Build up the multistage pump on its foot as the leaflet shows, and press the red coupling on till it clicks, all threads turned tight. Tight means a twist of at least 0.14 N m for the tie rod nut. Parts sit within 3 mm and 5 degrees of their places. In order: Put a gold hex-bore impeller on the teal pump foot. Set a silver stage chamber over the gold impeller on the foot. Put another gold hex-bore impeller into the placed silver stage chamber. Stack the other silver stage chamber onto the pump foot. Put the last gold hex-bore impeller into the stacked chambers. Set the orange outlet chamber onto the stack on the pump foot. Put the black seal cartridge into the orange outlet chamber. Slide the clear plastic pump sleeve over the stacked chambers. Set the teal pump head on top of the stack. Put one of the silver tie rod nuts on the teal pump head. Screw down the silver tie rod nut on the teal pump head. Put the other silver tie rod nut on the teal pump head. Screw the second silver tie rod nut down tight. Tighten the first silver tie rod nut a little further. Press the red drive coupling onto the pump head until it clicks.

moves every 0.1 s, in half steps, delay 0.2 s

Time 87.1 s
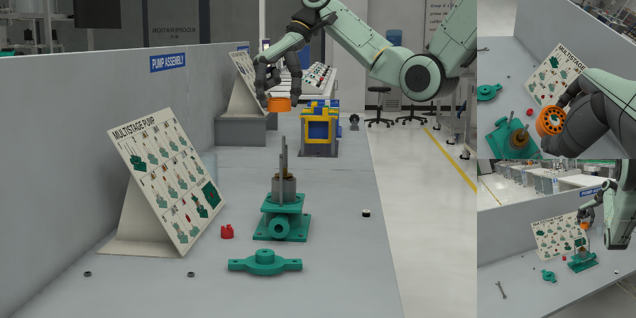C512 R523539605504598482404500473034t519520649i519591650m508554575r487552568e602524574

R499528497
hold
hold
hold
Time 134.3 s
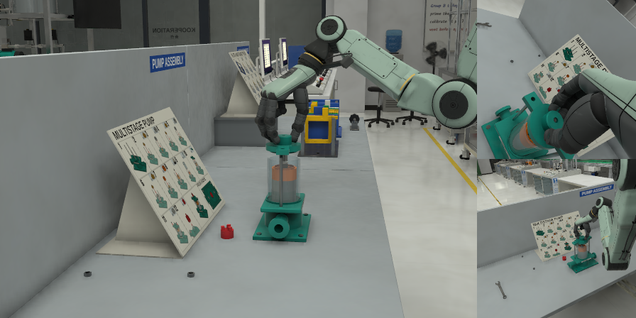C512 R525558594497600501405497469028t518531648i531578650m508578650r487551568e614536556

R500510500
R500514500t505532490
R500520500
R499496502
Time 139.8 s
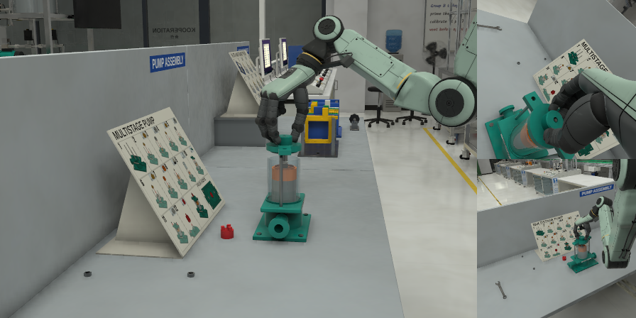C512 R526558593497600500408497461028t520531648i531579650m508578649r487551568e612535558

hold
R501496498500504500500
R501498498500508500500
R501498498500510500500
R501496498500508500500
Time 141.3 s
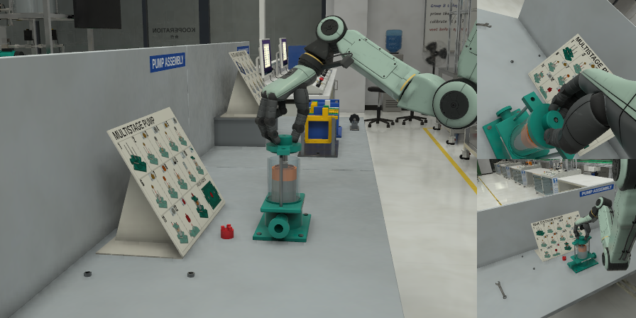C512 R526558593497600500405497470028t519531648i531578650m508578650r487551568e614536556

R499496502500500500500
R500496500t504532489
hold
hold
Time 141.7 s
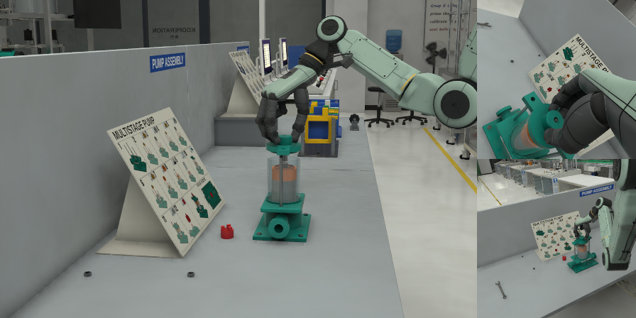C512 R526558593497600501405497470028t519531648i531579650m508578650r487551568e614536556

hold
hold
R501496498500498500500
R504494498500494500500
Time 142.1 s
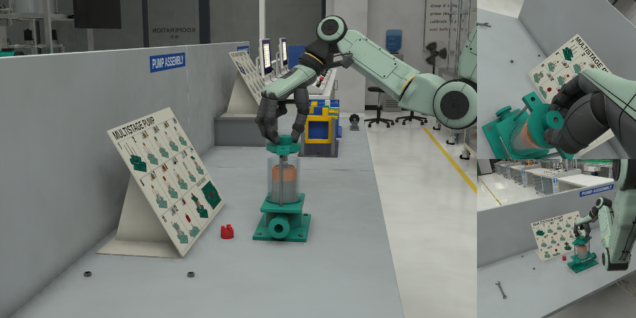C512 R526558593497600500405497470028t519531648i531578650m508578650r487551568e614536556

R504494498500494500500
R502494497500496500500
hold
R502494497500498500500
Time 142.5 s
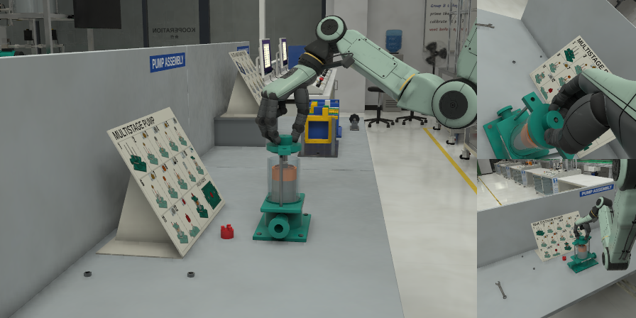C512 R526558593497600500406497467028t518531648i531578650m508578650r487551568e614536556

hold
hold
hold
R502498497
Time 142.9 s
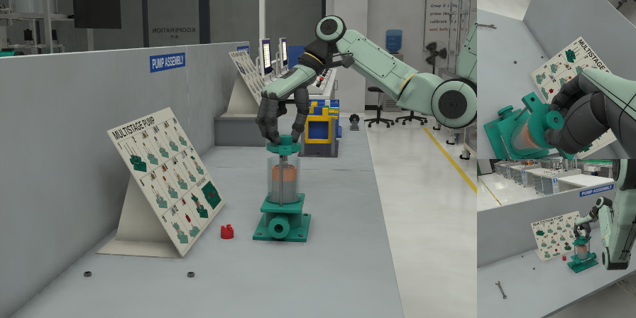C512 R526558593497600500406497466028t518531648i531578650m508579650r487551568e614536556

R502500497
R502504497
R502508497
R502514497
R502518497
R500496500500500500500
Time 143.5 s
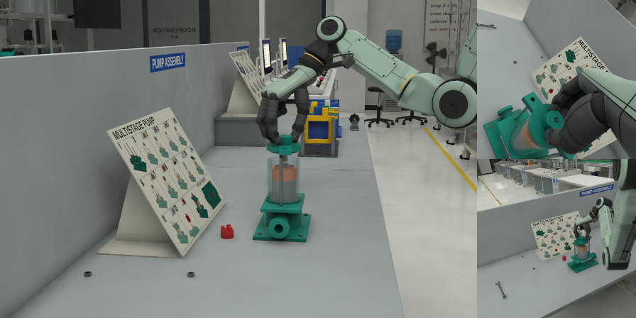C512 R526558593496600501406497466028t518531648i531578650m508578650r487551568e614536556

R501494498
hold
R501496498500500500500
hold
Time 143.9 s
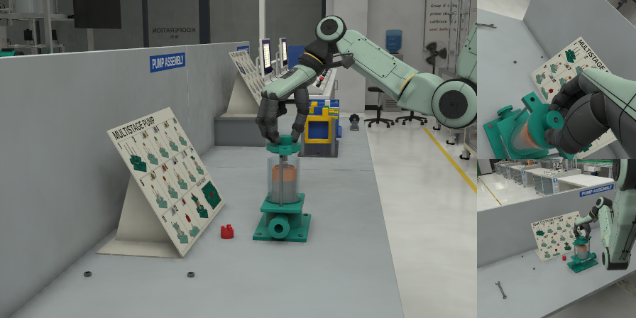C512 R526558593496600501406497466028t518531648i531578650m508579650r487551568e614536556

hold
R502494497499498497500
R503492495499496494500
hold
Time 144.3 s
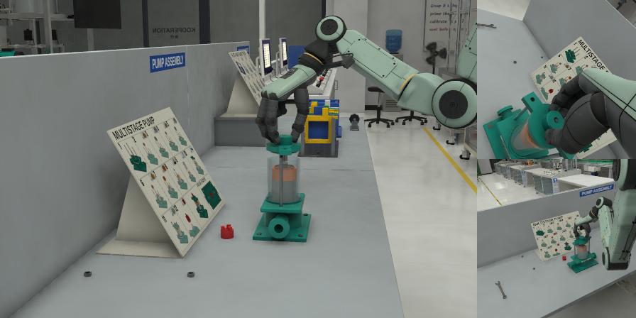C512 R526558593496600501406497466028t518531648i531578650m508579650r487551568e614536556

hold
hold
R505494496
R505498496
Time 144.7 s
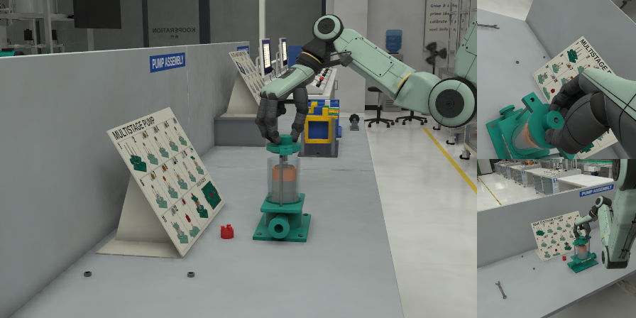C512 R526558593499600500407499464028t517531648i531578650m508579650r487551568e613535557

R503500495t507531490m499484493
R503504495
R505508496
R505512496
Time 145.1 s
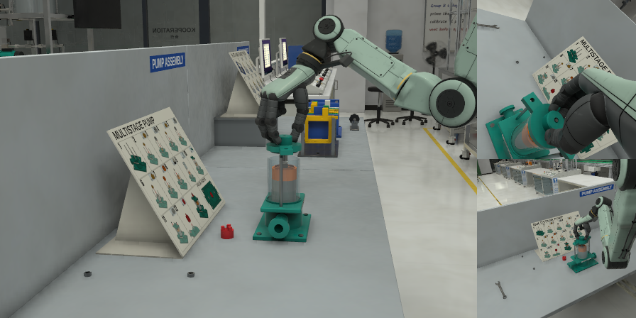C512 R526558593498600500407499464028t517531648i530578650m507579650r487551568e613535557

R502516497
R500496500500500500500
R501496498
hold
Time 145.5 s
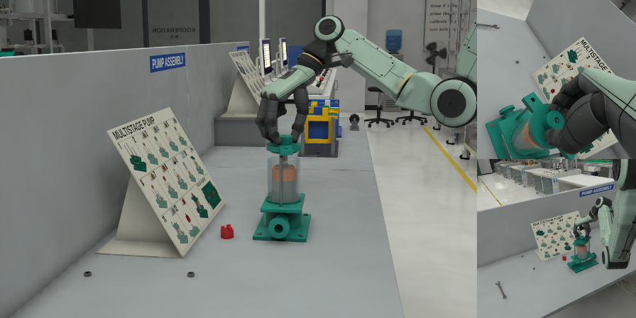C512 R526558593498600500407498464028t517531648i530578650m507578649r487551568e613535557

hold
hold
hold
R504496498498500499500
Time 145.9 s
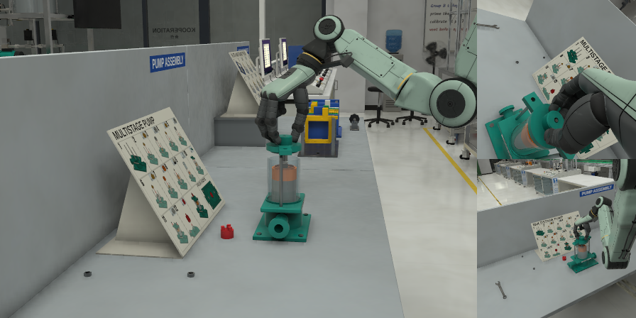C512 R526558593498600500407498464028t518531648i530578650m507578649r487551568e613535557

R505496496499498497500
hold
R505498496500498500500
hold
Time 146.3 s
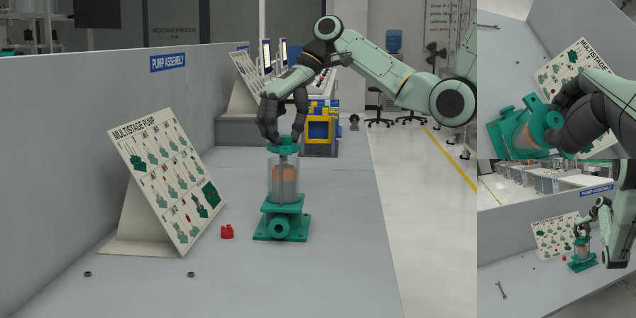C512 R526558593499600500407499463028t518531648i530578650m506578649r487551568e613535557

R505496496500498500500
R505496496500496500500
hold
hold
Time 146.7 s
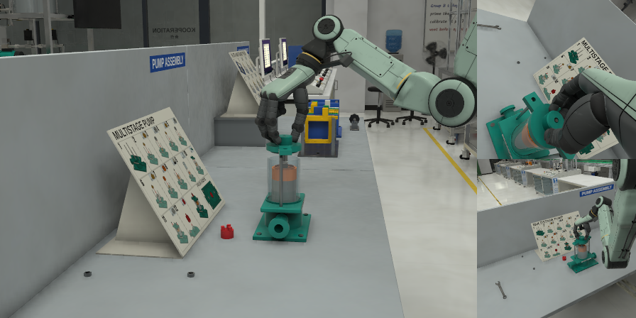C512 R526558593498600500408499462028t519531648i530578650m506578649r487551568e612535557

R505498496t504532489m501485494
R505498496498502499500
R503498495498504499500
R503498495500504500500
R505498496500504500500
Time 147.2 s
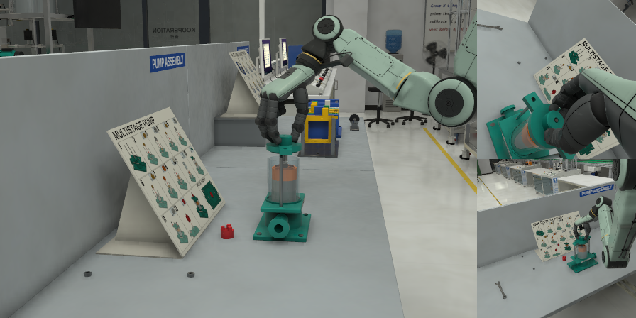C512 R526558593499600500407498463028t518531648i530578650m507578649r487551568e612535557

R505498496501504498500
R503498495501504498500
hold
hold
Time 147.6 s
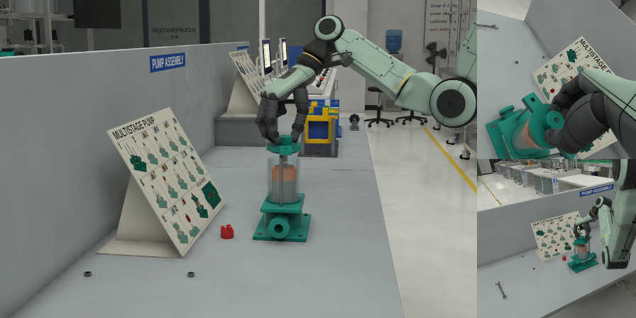C512 R526558593499600500406499465028t517531648i530578650m507579649r487551568e613535557

R505498496498498499500
R505498496498496499500
R503498495500494500500
R503498495500492500500
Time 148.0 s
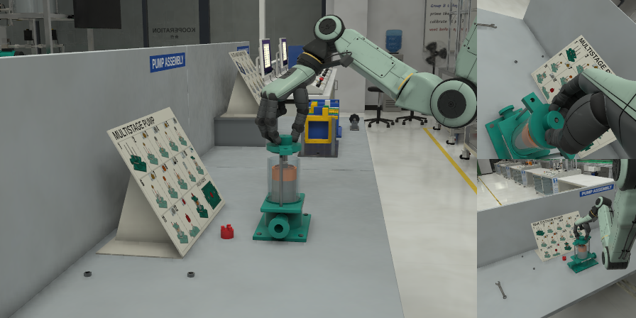C512 R526558593499600500406499466028t517532648i530578650m507579649r487551568e613535557

R505498496500492500500
R503498495501492498500
R503498495501494498500
R505498496498496499500
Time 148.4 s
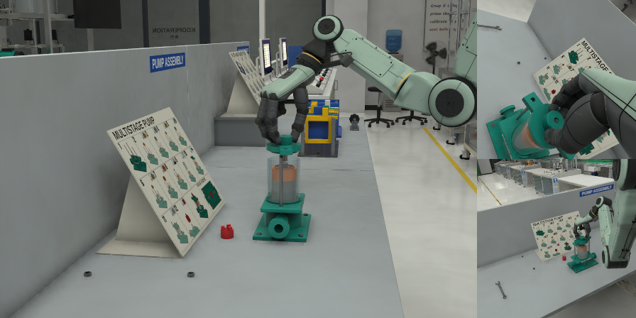C512 R526558593498600500408498462028t518531648i530578650m507579649r487551568e612535557

hold
hold
R503498495500500500500
R503496495500504500500
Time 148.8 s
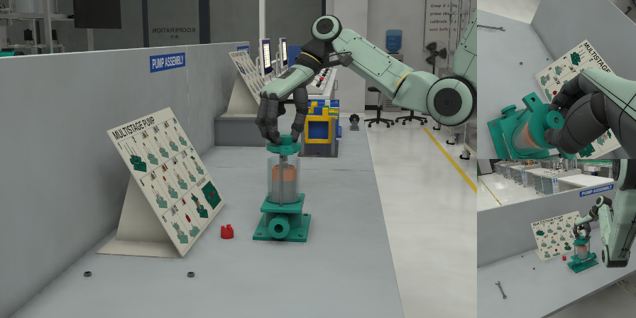C512 R526558593499600500409499459028t518531648i530578650m507579649r487551568e612535558

R505496496500508500500
R503498495500508500500
R503496495501508498500
R504496498501510498500
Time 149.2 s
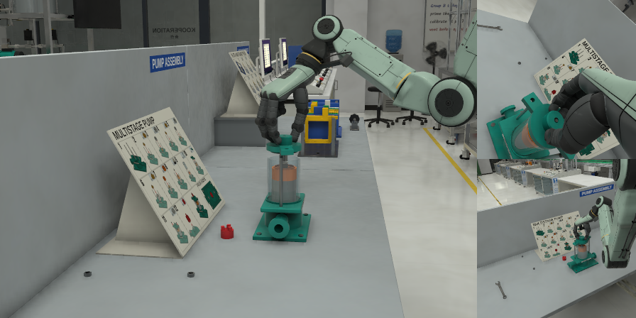C512 R526558593498600500407498462028t517531648i530578650m507579649r487551568e613535557

R504496498500508500500
hold
Rt508531490
hold
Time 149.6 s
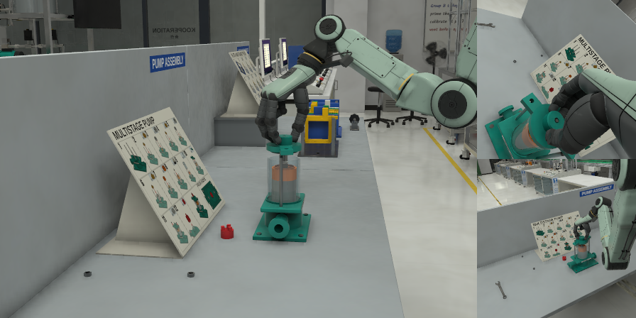C512 R526558593498600500405499468028t516532648i530578650m507579650r487551568e614536556

hold
R502498497
R502502497
R504506498
R504510498t509532490
R502514497
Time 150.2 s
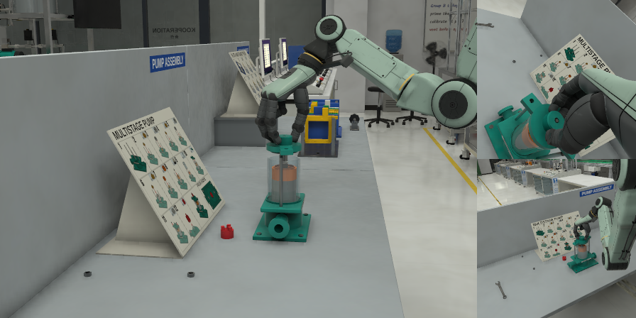C512 R526558593498600500405498468028t516532648i530578650m508579649r487551568e614536556

R502520497
R500496500500500500500
R501496498498500499500t506532489i498484495
R501498498
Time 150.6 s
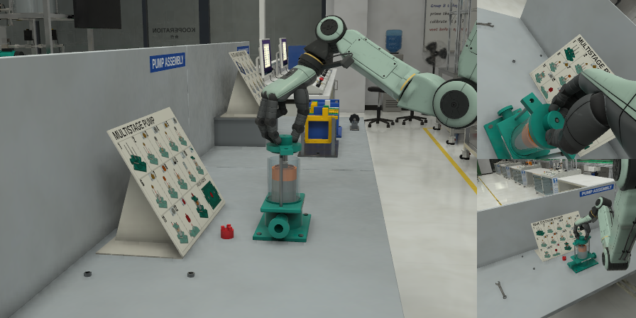C512 R526558593498600501405498468027t516532648i530578650m508579649r487551568e614536556

hold
hold
hold
R504496493501498498500
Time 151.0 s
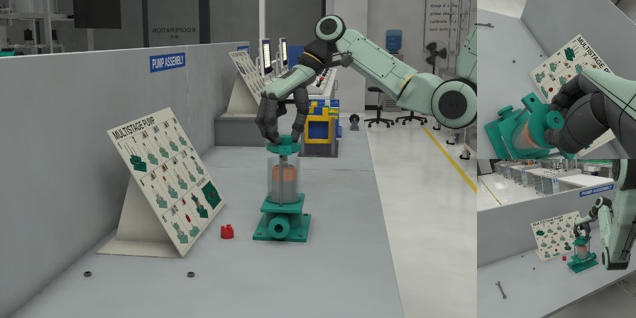C512 R526558593498600500405498468028t517532648i531578650m508579650r487551568e614536556

R505494492501496498500
hold
R506494494
hold
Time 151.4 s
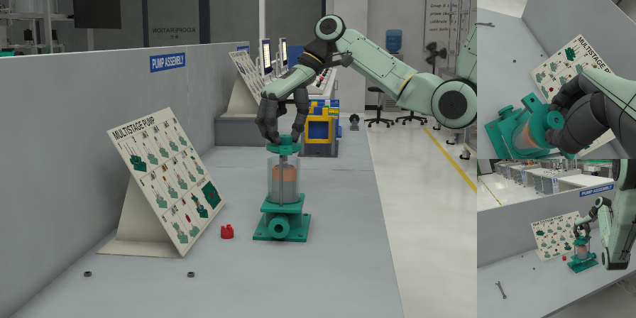C512 R526558593499600501405499467028t517532648i531578650m507579650r487551568e614536556

hold
R503492495500502500500
R503490495500504500500
R503488495500510500500
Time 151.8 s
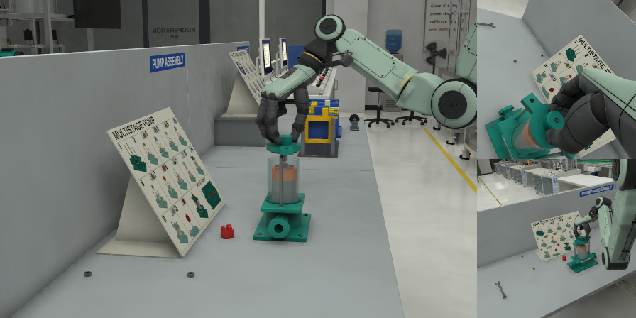C512 R526558593498600501406499467028t516532648i531578650m508579650r487551568e614536556

R503490495500516500500
R503490495500518500500
R502492497500518500500
R502492497502514501500
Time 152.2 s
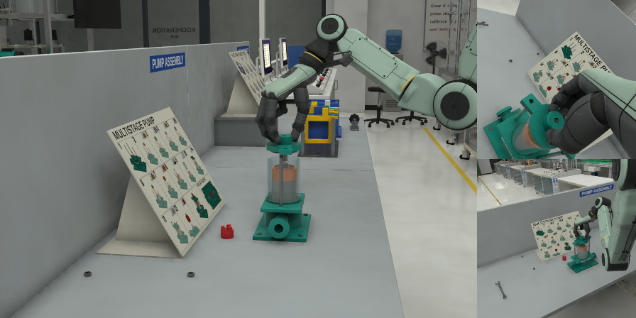C512 R526557593499600500403499476027t515532648i531578650m508580650r487551568e615537554

R504492498502510501500
hold
R502492497
hold
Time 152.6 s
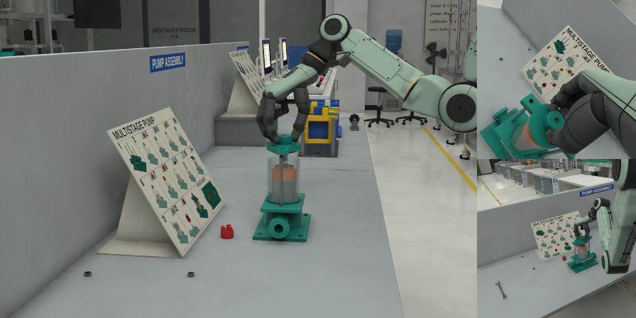C512 R526557593498600501401499485027t516532648i531578650m508580650r487551568e616537552

hold
R502492497498504503500
R503492499499506504500
R503492499499504504500
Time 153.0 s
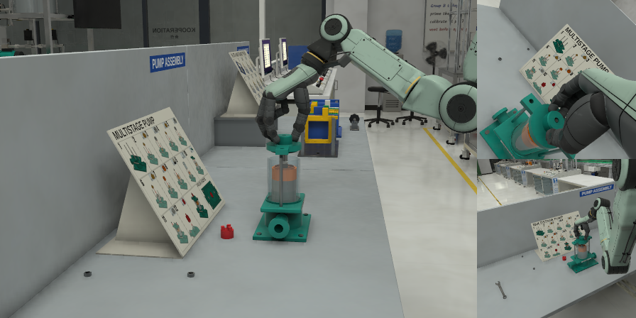C512 R526557593498600501401499485027t516532648i531578650m508580650r487551568e616537552

R501492498499502502500t507531490
hold
hold
hold
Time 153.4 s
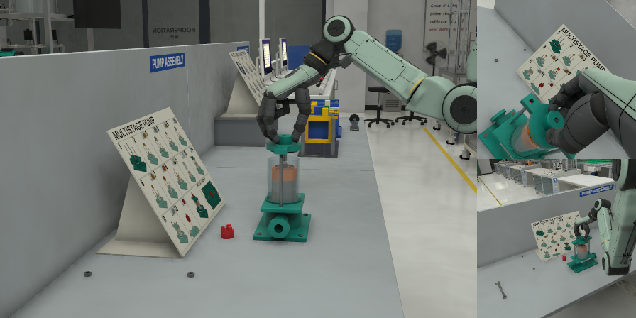C512 R526557593496600500401496489027t516532648i531578650m508580650r487551568e618538552

R502494497
R501498498
R501500498
R502502497
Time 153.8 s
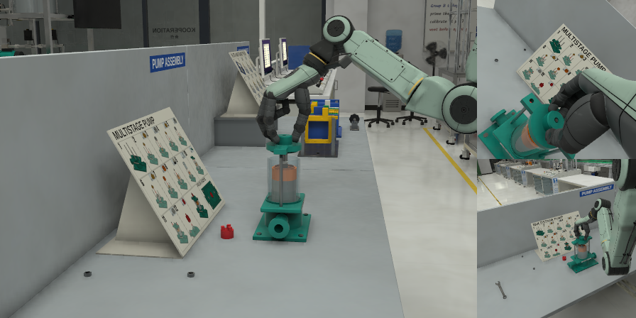C512 R526558593496600500401496489028t517532648i531578650m508579650r487551568e618538552

R502504497
R502506497
R501506498
R501504498
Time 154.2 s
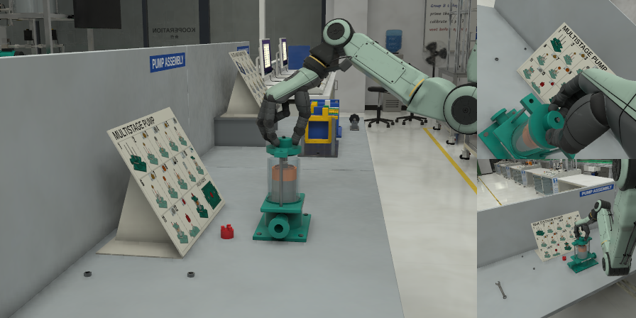C512 R526559593496600500401496489027t516532648i531578650m508580650r487551568e618538551

R502506497
R501506498
R501504498
hold
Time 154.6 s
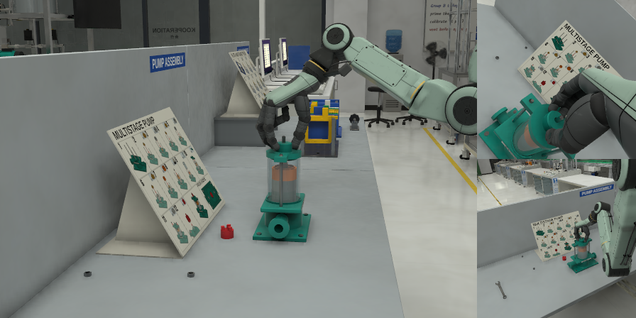C512 R526562593496600500401496489028t516532648i531578650m508580650r487551568e619538551

hold
R503496499
hold
hold
R501494498
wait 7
R501498498t506522494i498488496m500488495
Rt502507499i499496499m500496499
Rt500499500i500501500m500501500
hold
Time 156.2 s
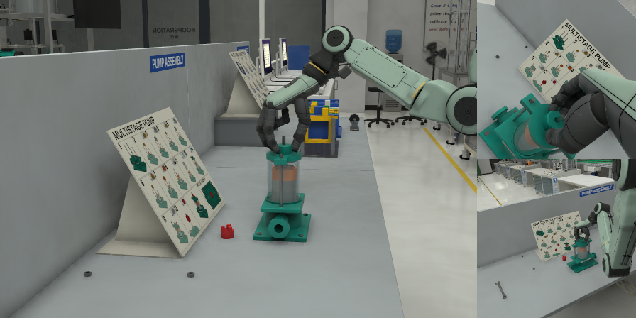C512 R526563593496600500401496489028t516532648i531578650m508580650r487551568e619538550

Ri500501500m500501500
Rt500500499i500501500
Rt500497500i500503500m500503500
Rt502494500i499507500m500507499r500498504
Rt503492501i499509500m500510499r500499506
Rt503495501m500506500r500499506
